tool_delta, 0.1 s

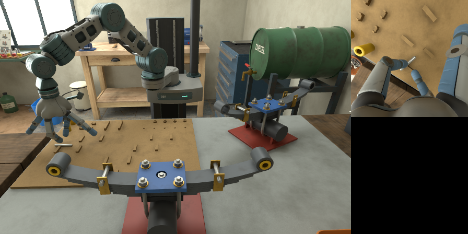R -430 428 680, 0 100 0, -6 0 -100, 20, tips 0 -19 157, 124 0 138, 0 20 157, -124 0 138. Base. Camera 487, -1 46 89, 100 2 0

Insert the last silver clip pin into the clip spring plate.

R499500519500500500501t500500501i500500500m500500501r500500500 B500500500
